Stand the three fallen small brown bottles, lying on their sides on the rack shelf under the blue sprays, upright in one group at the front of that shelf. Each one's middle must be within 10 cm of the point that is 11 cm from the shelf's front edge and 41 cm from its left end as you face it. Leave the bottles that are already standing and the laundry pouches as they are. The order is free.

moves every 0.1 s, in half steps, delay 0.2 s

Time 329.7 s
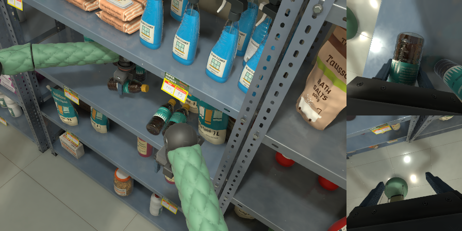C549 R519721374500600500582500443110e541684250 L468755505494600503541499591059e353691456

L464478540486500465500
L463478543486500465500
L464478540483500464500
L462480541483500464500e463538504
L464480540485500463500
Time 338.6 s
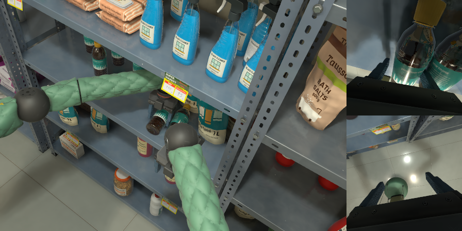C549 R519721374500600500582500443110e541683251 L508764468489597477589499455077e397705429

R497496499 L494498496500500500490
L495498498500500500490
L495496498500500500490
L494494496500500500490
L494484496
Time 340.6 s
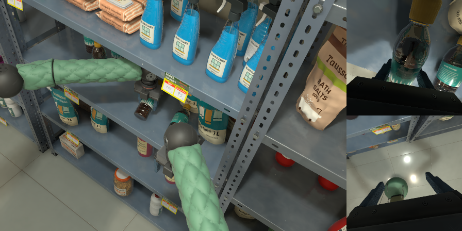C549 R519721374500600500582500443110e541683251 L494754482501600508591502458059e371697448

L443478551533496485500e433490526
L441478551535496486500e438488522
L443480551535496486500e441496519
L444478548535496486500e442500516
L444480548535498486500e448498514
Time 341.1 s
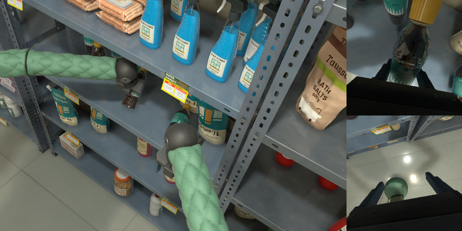C549 R519721374500600500582500443110e541684250 L481750495512592537592503461059e347692458

L444484548535498486500e449502512
L444484548535496484500
L445484545535496484500
L446486543535496486500
L446488543535496486500
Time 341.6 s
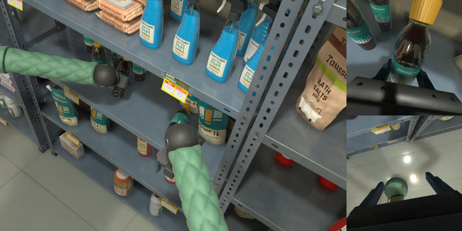C549 R519721374500600500582500443110e541684250 L466746508522573565594503465059e328690462

L452492541535496486500
L455496537535496486500
L464504529535498486500
L470510523532498488500
L480518514524498490500e508534499
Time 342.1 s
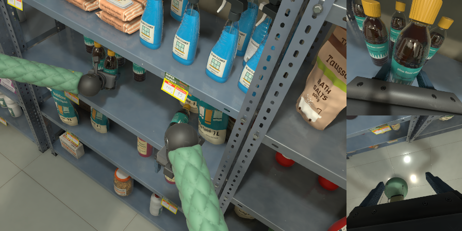C549 R519721374500600500582500443110e541684250 L453745520527542587595501470059e314694464

L488522507515498494500e514526499
L494516502
L495510498502500499500
L497494499
hold
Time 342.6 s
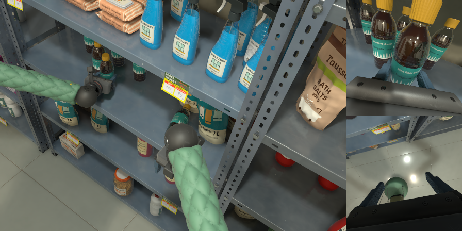C549 R519721374500600500582500443110e541684250 L449751523528526592596500471059e312700464

R496496500
L497498499
L497504499
L497506499
L497496499
hold
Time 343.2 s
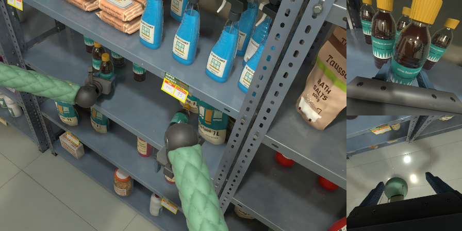C549 R519721374500600500582500443110e541684250 L449751523529526592596500471059e312700464

hold
hold
hold
hold
L497496499500500500525
hold
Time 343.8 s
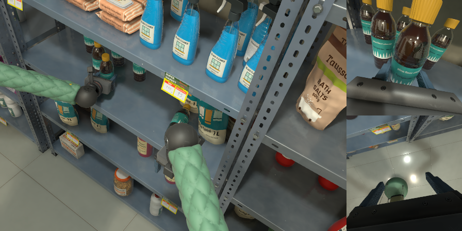C549 R519721374500600500582500443110e541684250 L450751523529526592596500471059e312700464

hold
hold
hold
hold
L490492476
L483486451
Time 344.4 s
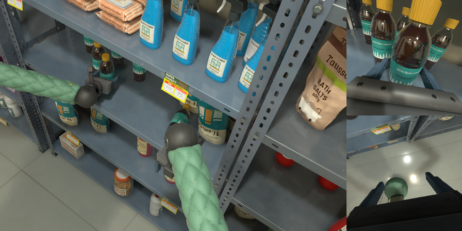C549 R519721374500600500582500443110e541684250 L450750523528526592596500471084e312700464

L480482439496500500500
L485484435491502499500
L504492438481504501500
Re501506514 L525500443470508505496e523488499
L544502448465508505500e540486499
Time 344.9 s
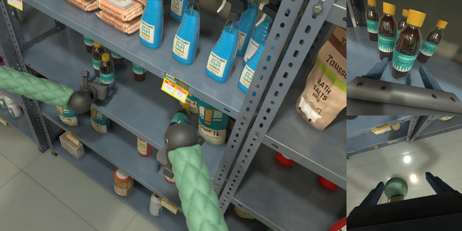C549 R519721374500600500582500443110e541684250 L447748510530530591595498470084e308699464

L556502450464508506500
L563500452464510506500
L568498454463510504500
L572498454463510504500
L575498455463510504500
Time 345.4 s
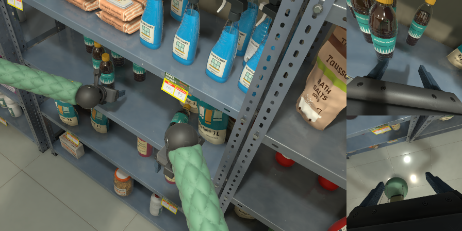C549 R519721374500600500582500443110e541684250 L461749496534558574593492463080e316696464

L576498459465510505500
L578496458464512506500e587502485
L578496458463512504500
L580492458463510504500
L580494458463510504500
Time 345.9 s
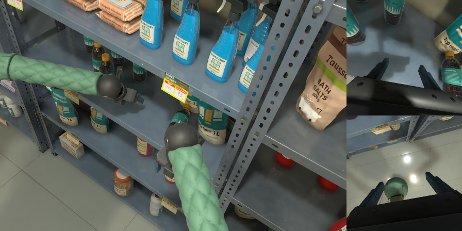C549 R519721374500600500582500443110e541684250 L480750486536579550590485459080e333695462

L579494456465510503500
L578492458465510505500
L578490458465510505500e611524454
L578490458465510505500e614520446
L574488460465510505500e618516438
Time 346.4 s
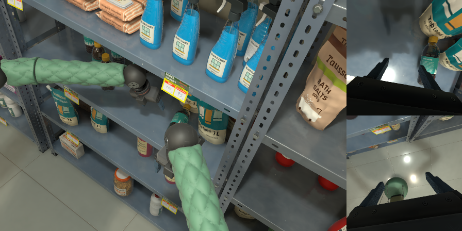C549 R519721374500600500582500443110e541684251 L504748474535593514587474458080e355698455

L567488463469510504500
L554488468475508501500
L527492481
L504496494496500500500
hold
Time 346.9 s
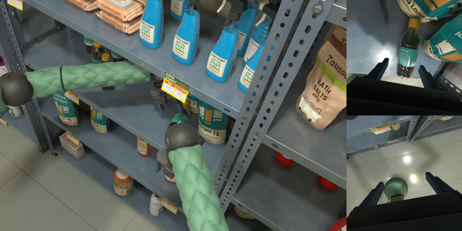C549 R520721374500600500582500443110e541684251 L522746465531594485585465459080e380701443

R496496500 L496496500
hold
hold
L518530491503492501500
L535560484503486501500
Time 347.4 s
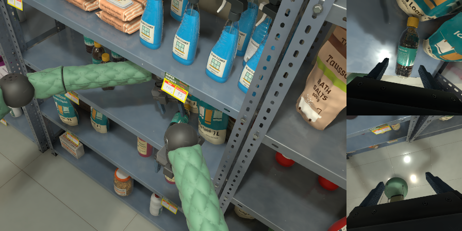C549 R519721374500600500582500443110e541684251 L522746465531594485585465460080e381702442

L532564483503490501500
R497496499 L519548493
L507532497e539518467
L502520495e534512472
R496496500 L499504496
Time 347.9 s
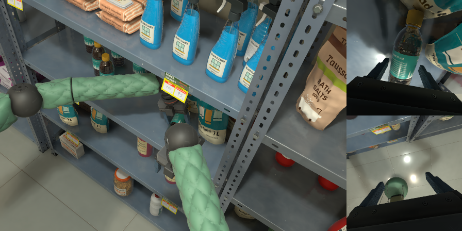C549 R519721374500600500582500443110e541684251 L530760462531594488588467465080e388707436

hold
hold
L497496499500500500460
L497496499500500500460
L497496499500500500460
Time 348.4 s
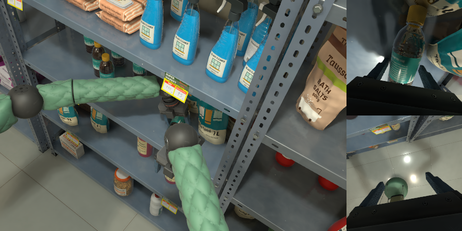C549 R519721374500600500582500443110e541684251 L530762462531594488587466465080e389708436

L497494499499500498460
R497496499 L496494500499500498490
L496494500500500500490
L496494500500500500490
L496492500500500500490
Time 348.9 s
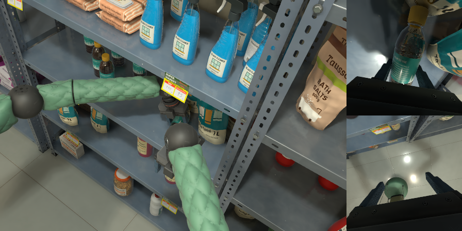C549 R519721374500600500582500443110e541684251 L530762462532594488587466465060e389708436

L496486500
L497474499
L497464499
L496456500
L496462500
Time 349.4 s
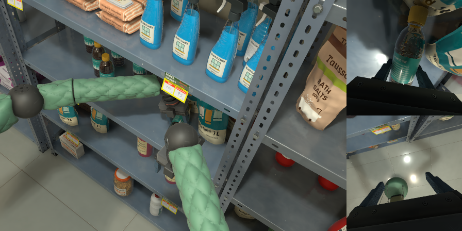C549 R519721374500600500582500443110e541684251 L530760462531594487587466465060e389707435

L495474498
hold
hold
L497494499
L483490507506500498500
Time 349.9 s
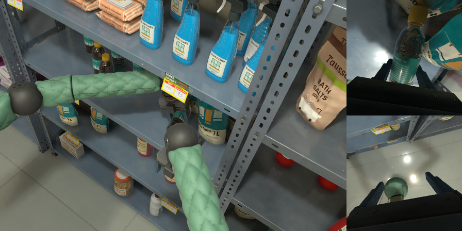C549 R519721374500600500582500443110e541684251 L530755462531594488587466465060e389705436

L459482516517500493500e463498527
L434474528523500489500e426492551
R494494500 L420470536529500486500e414488555
L411468542533500487500e403484553
L410468540535500486500e403488547
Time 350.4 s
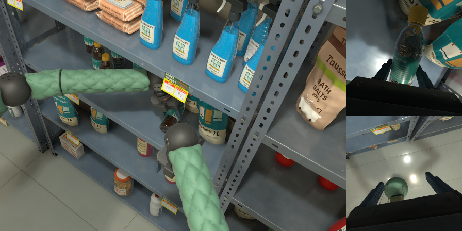C549 R519721374500600500582500443110e541684251 L521752466536593500586467461060e377703444

R499498498 L410468540535500486500e407486541
L411466537535500486500e408482534
L407470541535500486500
L410466540533500487500
L407470541535500486500
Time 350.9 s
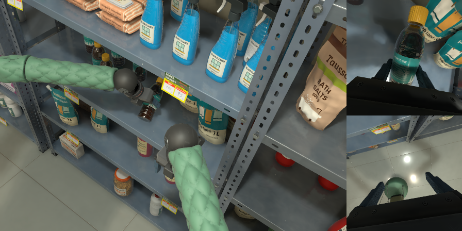C549 R519721374500600500582500443110e541685250 L498745477548582530582471450060e347696458

L408470539535500486500
L408470540535500486500
L408470540535500486500
L403474543535500486500
Re501496513 L400476546535500486500e405522499
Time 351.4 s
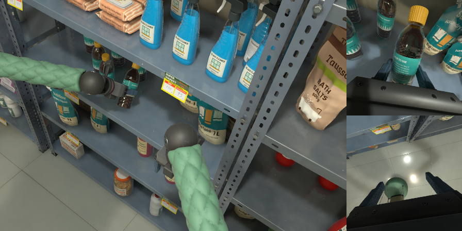C549 R519721374500600500582500443110e541685251 L474738488557562554578478442060e318695464

L402482545533500487500e408524496
L401486548533500487500e408534491
L402498552532500488500e413544487
L407504558529500486500e416544484
L415516564529500486500e431548482
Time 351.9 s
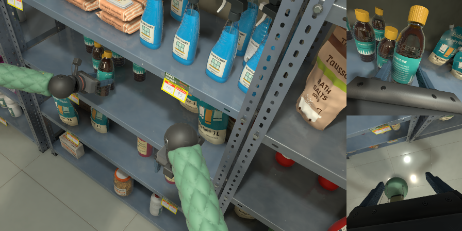C549 R519721374500600500582500443110e541684250 L448734501563534570576489436060e290700463

L427526570530498488500
L438534567528498489500
L455538554525500488500
L469540540520500490500
L484536519513500495500
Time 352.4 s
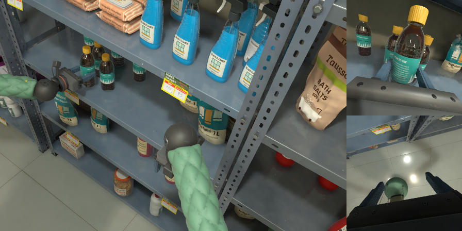C549 R519721374500600500582500443110e541684250 L429741518565508575576497435060e270713458

L494524507
hold
L499496498
hold
L499494498502500499500
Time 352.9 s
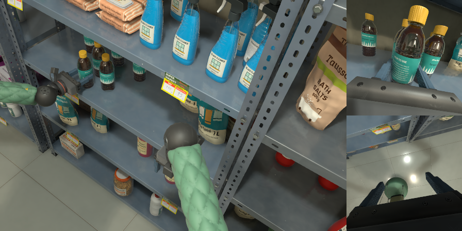C549 R519721374500600500582500443110e541684250 L426749523565500576576500435060e268722456

hold
hold
L497498499
L497502499
L499506498
L499496498
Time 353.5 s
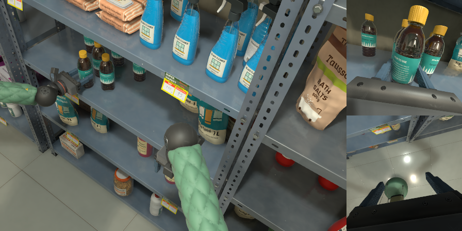C549 R519721374500600500582500443110e541684250 L426749523565500576576500435060e268722456

hold
hold
hold
hold
hold
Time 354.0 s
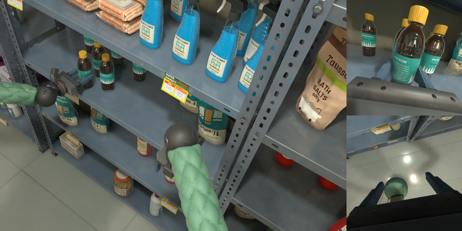C549 R519721374500600500582500443110e541684250 L426749523565500576576500435060e268722456

L499496498500500500524
hold
hold
hold
hold
hold
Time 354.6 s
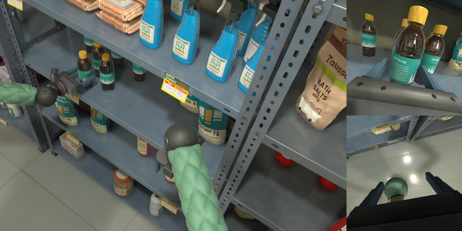C549 R519721374500600500582500443110e541684250 L426749523565500576576500435084e268722456

L481492479
L465484460
L448478445
L445476438
L447474443
L457474452e463482489
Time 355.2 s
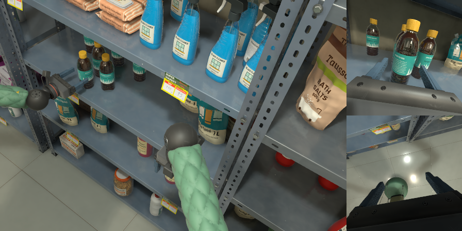C549 R519721374500600500582500443110e541684250 L418746514565500576576500435084e261721454

L474482472e483492494
Le503500501
R499498498
hold
L499496498
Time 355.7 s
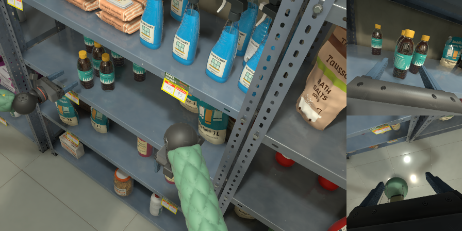C549 R519721374500600500582500443110e541684251 L411742505565500576576500435084e251718450

hold
hold
R499498498
L499498498
hold
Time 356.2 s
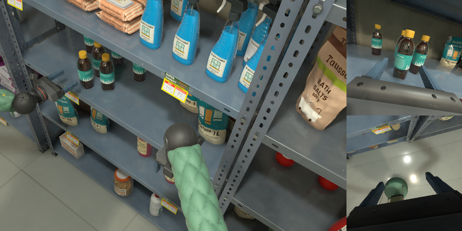C549 R519721374500600500582500443110e541684250 L411742506565500576576500435084e251717450

hold
hold
hold
hold
hold
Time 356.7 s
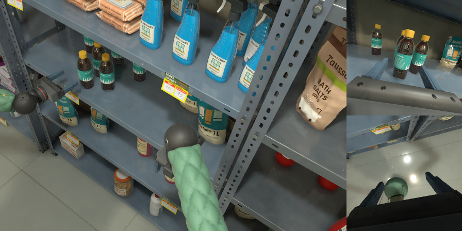C549 R519721374500600500582500443110e541684250 L411742506565500576576500435084e251718450

done
